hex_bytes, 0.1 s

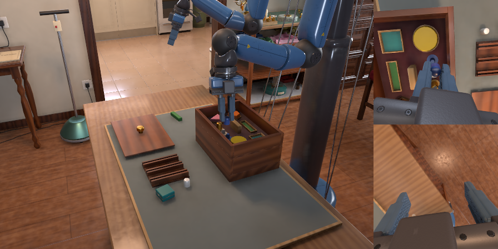R -76 413 1538, -34 94 3, 9 0 100, 94. L 113 479 884, 4 96 -27, -99 0 -12, 18. Base. Camera 1436, -1 50 87, 100 2 0

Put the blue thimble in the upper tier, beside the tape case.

80080080080080080000080C7FF8037FB81381BDD6800800800
